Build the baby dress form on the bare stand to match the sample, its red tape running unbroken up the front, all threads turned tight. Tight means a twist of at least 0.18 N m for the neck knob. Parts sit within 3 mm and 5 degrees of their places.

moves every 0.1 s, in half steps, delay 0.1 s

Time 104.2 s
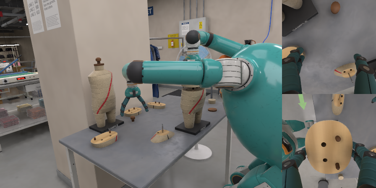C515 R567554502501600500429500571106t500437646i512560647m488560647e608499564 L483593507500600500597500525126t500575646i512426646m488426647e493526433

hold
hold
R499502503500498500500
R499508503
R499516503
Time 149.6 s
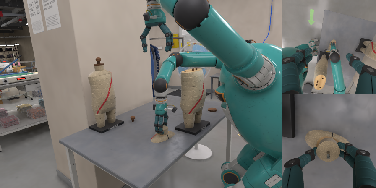C515 R520610478500600500450500414046t500464645i512528646m488528647e551526541 L513505449500600500417500555089t500554646i512448647m488447647e533482385

R502500500t500498500i500503500m500503500
Rt500497500i500504500m500504500
R500496502t500493500i500511500m500512500
R498480504t500489500i500514500m500515500
R497460512t500493500
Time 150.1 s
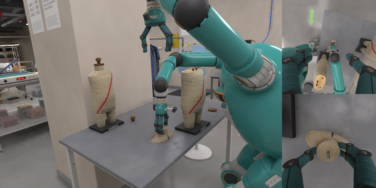C515 R520610478501600500450501413053t500461645i512531646m488531647e551525541 L513505449500600500417500555089t500554646i512448647m488447647e533482385

R496444546500502500500t500498500
R499440582500506500500e528456573
R504456613t500501500e540464594
R515478626e550478601
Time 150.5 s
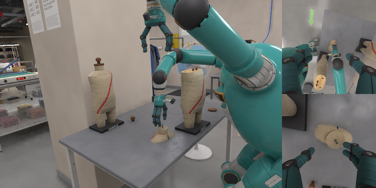C515 R519599488500600500448500415073t500454645i512544646m488545647e554519550 L513505448500600500417500555089t500554646i512448647m488447647e533482385

R529496631e559488603
R541502628e570488600
R556506621
R571506612
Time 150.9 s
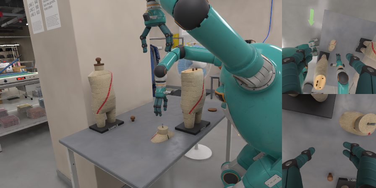C515 R525597515500600500448500415073t500454645i512544646m488545647e567515573 L513505449500600500417500555089t500554646i512448647m488447647e533482385

R585512604500498498500
R590506598
R594506594e615488566
R598508593502498498500e620488554
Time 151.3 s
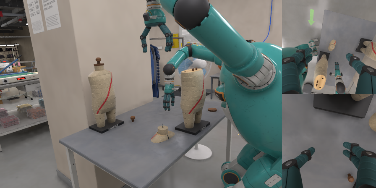C515 R542598538500600500448500414073t500454645i512544646m488545647e589514591 L513505449500600500417500555089t500554646i512448647m488447647e533481385

R598508593e629496545
R598508593e639498536
R598508593e643494520
R597508591500498500500
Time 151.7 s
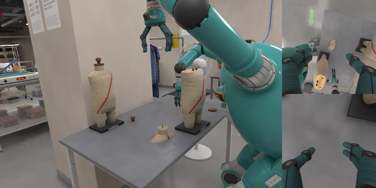C515 R563600558500600500449500414073t500454645i512544646m488545647e617513602 L513505449500600500417500555089t500554646i512448647m488447647e533482385

R589506582
R580506573
R558506555
R537504535
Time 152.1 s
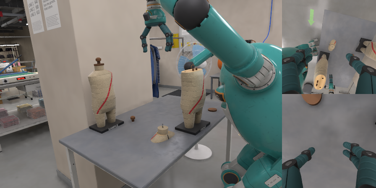C515 R583601576500600500450499413073t500454645i512544646m488545647e646512601 L513505449500600500417500555089t500554646i512448647m488447647e533482385

R517502517
R505500506
hold
hold
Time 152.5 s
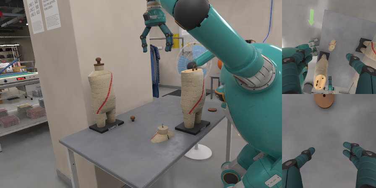C515 R588602581500600500450500413073t500454645i512544646m488545647e653511599 L513505449500600500417500555089t500554646i512448647m488447647e533482385

hold
B496501500
B485502500
B469504500
B455506501
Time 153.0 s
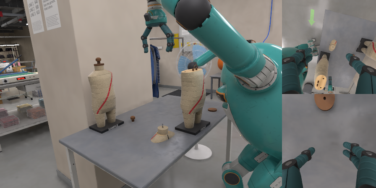C515 R590602579501600500450500413073t500454645i512544646m488545647e655511598 L516506447501600500417501555089t500554646i512448647m488447647e535482384

B446507501
B444507501
B449507501
B459505501
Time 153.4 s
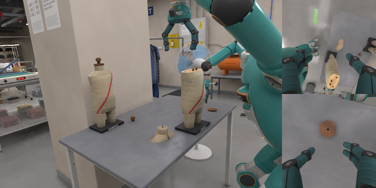C515 R612601568500600500450500413073t500454645i512544646m488545647e674511588 L538505436500600500417500555089t500554646i512448647m488447647e554482374

B473503501
R496502502 B489501500
hold
hold
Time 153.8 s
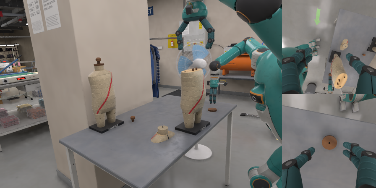C515 R621601564500600500450500413073t500454645i512544646m488545647e685511583 L547505431500600500417499555090t500554646i512448647m488447647e566482368

hold
hold
hold
hold
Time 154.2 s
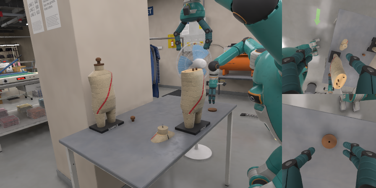C515 R620601564500600500450500413073t500454645i512544646m488545647e685511583 L546505432500600500417500555089t500554646i512448647m488447647e565482369

hold
R500522500t500505500i500495500m500495500
R500544500500498500500
R500560502500496500500t500505500i500495500m500495500
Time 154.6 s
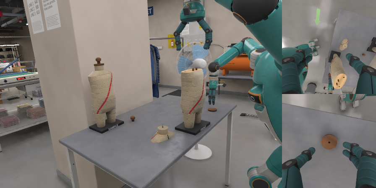C515 R620603564500600500450500413072t500455645i512544646m488544647e684511583 L546505432500600500417500555089t500554646i512448647m488447647e565482369

R498564502500496500500t500505500i500495500m500495500
R498552500t500505500i500495500m500495500
R500534500t500505500i500495500m500495500
R500516500500500500500t500505500i500495500m500495500
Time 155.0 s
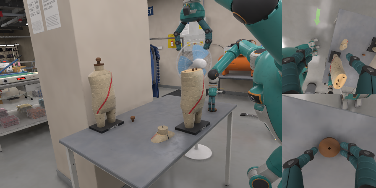C515 R619616564500600500452500412058t500462645i512537646m488537647e676513586 L546505432500600500417500555089t500554646i512448647m488447647e565482368

R500506500t500505500i500495500m500495500
Rt500505500i500495500m500495500
Rt500499500i500501500m500495500
Rt500502500i500498500m500498500
R500500502t500509498i500493499m500494499
R498482498t500516496i500489498m500489498
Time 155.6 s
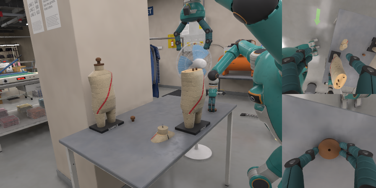C515 R619617564500600499453500412052t500465645i512534646m488534647e675514586 L546505432500600500417500555089t500554646i512448647m488447647e565482368

R489460489500506500500t500517496i500487498m500487498
R469432465500516500500t500517496i500486497m500486497
R449416445500526500500
R438418434500530498500
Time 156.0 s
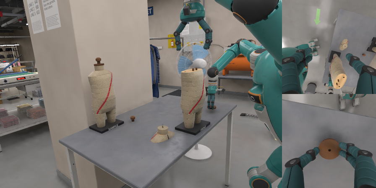C515 R616609561500600500448500415049t500467645i512533646m488533646e676513585 L546505432500600500417500555089t500554646i512448647m488447647e565482369

R440430434500530498500i500487498
R454450448500524500500
R471468465500516500500
R485484485
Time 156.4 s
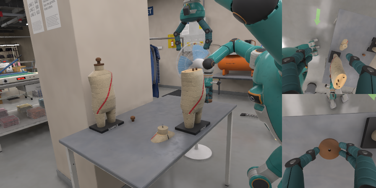C515 R604594548501600500431501427049t500467645i512533646m488533646e664512586 L546505432500600500417500555089t500554646i512448647m488447647e565482369

hold
R498500500
hold
hold
hold
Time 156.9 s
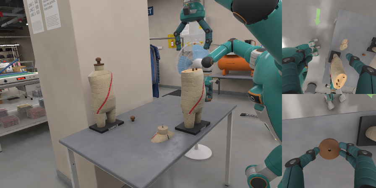C515 R602592546501600500429501429049t500467645i512533646m488533646e661511586 L546505432500600500417500555089t500554646i512448647m488447647e565482369

B502498503
B506494511
B512487523
B518480536
R498502504498502500500 B523475546
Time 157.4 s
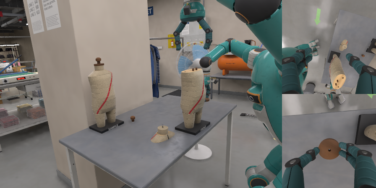C515 R598592547501600500432501427049t500467645i512533646m488533646e655511589 L545505431500600500415500552089t500554646i512448647m488447647e567482368

B528471554
R500500500500500500500 B531469558
B532468561
B531468560
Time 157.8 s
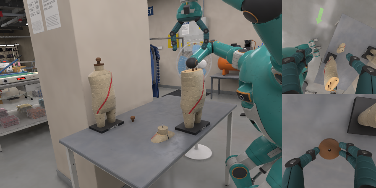C515 R576592550501600500443500418049t500467645i512533646m488533646e626511601 L541505428500600500408500539089t500554646i512448647m488447647e572482369

B529470557
B525473551
B521477543
B516483532
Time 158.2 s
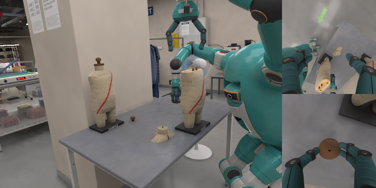C515 R551592550501600500458500409049t500467645i512533646m488533646e592511608 L538505424500600500403500522089t500554646i512448647m488447647e578482371

B510490519
B504496507
hold
hold
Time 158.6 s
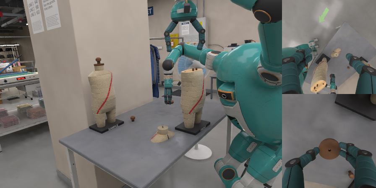C515 R541592549501600500464500407049t500467645i512533646m488533646e578511610 L536505422500600500401500516089t500554646i512448647m488447647e580482372

hold
hold
hold
R500500500
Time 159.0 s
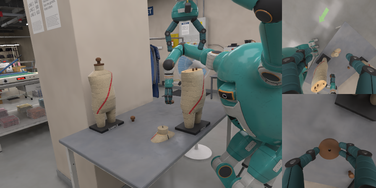C515 R542592549501600500464500407049t500467645i512533646m488533646e579511609 L536505422500600500401500516089t500554646i512448647m488447647e580482372

hold
hold
R491498483500496500500
R480498461500492500500
R462496428500488500500
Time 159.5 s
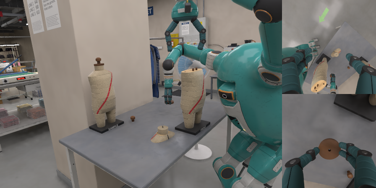C515 R540592546501600500466500406049t500467645i512533646m488533646e577511609 L537505422500600500401500516089t500554646i512448647m488447647e580482372

R448494404500484500500
R442494387500480500500
R443494381500478500500e399504402
R448494377497480501500e411500393
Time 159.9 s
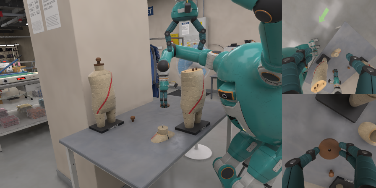C515 R531591529501600500476501403049t500467645i512533646m488533646e557513596 L536505422500600500401500516089t500554646i512448647m488447647e580482372

R455494376497480501500e424504393
R469496371497480501500e435508388
R483504371497482501500e446512385
R494514380499484502500e458514394
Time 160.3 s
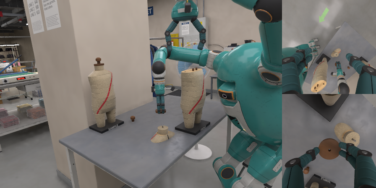C515 R521590498501600500493500400049t500467645i512533646m488533646e540514572 L536505422500600500401500516089t500554646i512448647m488447647e580482372

R499522396499488502500e469522407
R500530434497492501500e482522435
R501532469
R500518491
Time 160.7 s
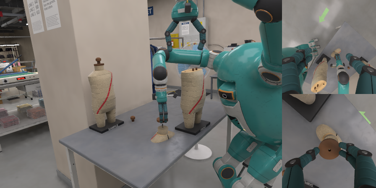C515 R520596480501600499501499400049t500467645i512533646m488533646e533518552 L536505421500600500401500516089t500554646i512448647m488447647e580482372

R501508498
hold
hold
hold
R499512502
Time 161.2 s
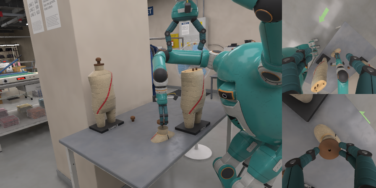C515 R521597479501600499501499400049t500467645i512533646m488533646e533519551 L536505422500600500401500516089t500554646i512448647m488447647e580482372

R497524501
R498528499
R500524500
R502520501
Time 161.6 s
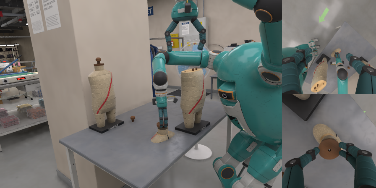C515 R520602479501600499501499400049t500467645i512533646m488533646e532521551 L536505422500600500401500516089t500554646i512448647m488447647e580482372

R500518500
hold
hold
hold
R500504500501500498500
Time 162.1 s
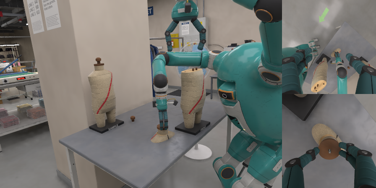C515 R520604479501600498501498400049t500467645i512533646m488533646e532523550 L537505422500600500401500516089t500554646i512448647m488447647e580482372

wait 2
R500500500t500512498i500490498m500490499
Rt500504500i500496500m500497500
R500500500t500499500i500501500m500501500
Rt500498500i500502500m500502500
Rt500497500i500503500m500503500
R499498502t500496500i500504500m500504500
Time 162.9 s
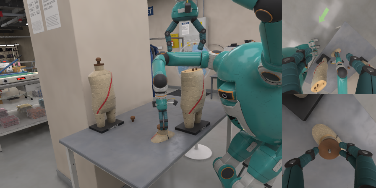C515 R520604479502600499501499400053t500465645i512534647m488535646e532523550 L537505422500600500401500516089t500554646i512448647m488447647e580482372

R498484503500498500500t500491500i500509500m500509500
R492468509500494500500m500507500
R477460533500484500500
R459460562500472500500
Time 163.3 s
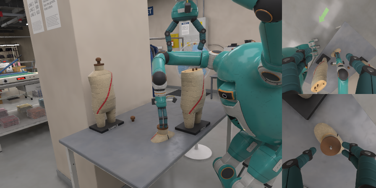C515 R519600481502600499504499400068t500457645i512542647m488542647e532522551 L537505422500600500401500516089t500554646i512448647m488447647e580482372

R441474584500460500500m500501500e518482563
R433490600502452501500
R430500605502448501500
R430504605502448501500
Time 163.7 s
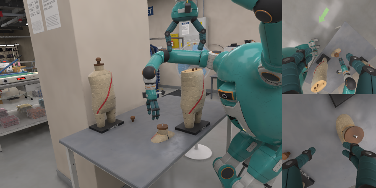C515 R506595500501600500534499406071t500455645i512543647m488543646e536519564 L536505422500600500401500516089t500554646i512448647m488447647e580482372

R428508604502448501500
R430510605502448501500e517512539
R430514605502448501500e515512531
R432518602501450503500e509512521
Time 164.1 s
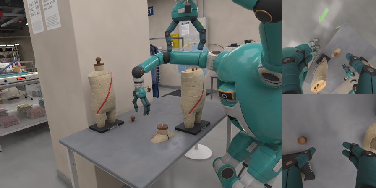C515 R493597519502600500563499422071t500455645i512543647m488543646e540522574 L536505422500600500401500516089t500554646i512448647m488447647e580482372

R438528589499454502500
R450536573500462500500
R470536545502476501500
R486530522501488503500
